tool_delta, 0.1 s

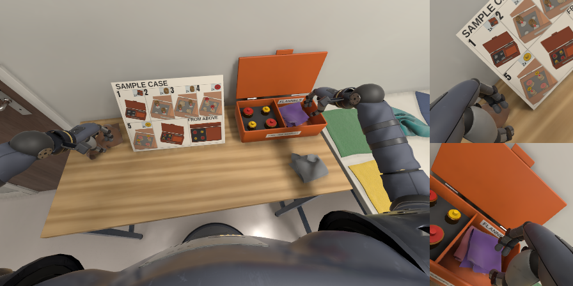R 394 512 484, -1 99 13, -14 -13 98, 30, tips 15 24 124, 24 69 125, 6 69 125, -10 40 66, -21 39 59. L -407 532 327, 2 100 9, -13 9 -99, 29, tips 15 -25 125, 24 -68 125, 6 -68 125, -10 -40 66, -21 -39 59. Base. Head -8 58. Camera 1525, 0 85 53, 100 0 0

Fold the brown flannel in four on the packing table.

R504463488503500500501t500500500i500500500m500500500r500500500l500500499 L500500500500500500501t500500500i499500500m500500500r500500500l501500500 B500500500
